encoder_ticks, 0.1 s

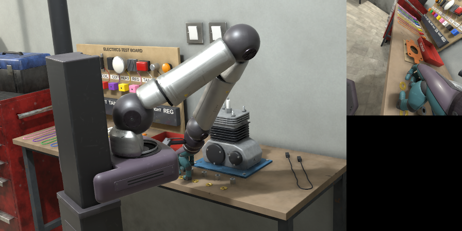R joints 31 60 43 133 -4 -7 -84, 311 168 797, 0 0 -100, 14 99 0, 20, tips 17 23 106, 17 72 108, 6 44 74, -10 41 65, -22 40 59. Torso joints 696. Base. Camera -523 -1169 1451, 50 82 -26, 84 -54 -7
2401,2735,2541,3566,2003,1974,1087,20,17,23,106,17,72,108,6,44,74,-10,41,65,-22,40,59,696,0,0,2048

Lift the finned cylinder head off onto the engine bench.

2427,2664,2590,3585,2025,2022,1113,21,17,22,106,17,73,108,6,44,74,-10,40,65,-22,39,59,696,0,0,2048
